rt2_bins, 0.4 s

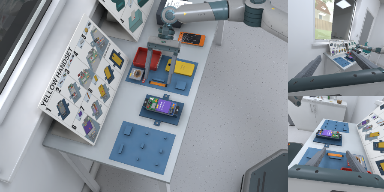R 726 -219 35, 3 81 -59, 100 -4 0, 86. L 472 463 287, 72 -69 -7, -65 -71 27, 128. Base. Camera 444 546 1407, 20 -43 -88, -96 -26 -10

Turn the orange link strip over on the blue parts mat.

0 127 129 120 128 128 128 83 128 128 128 128 128 128 0 128 128 128
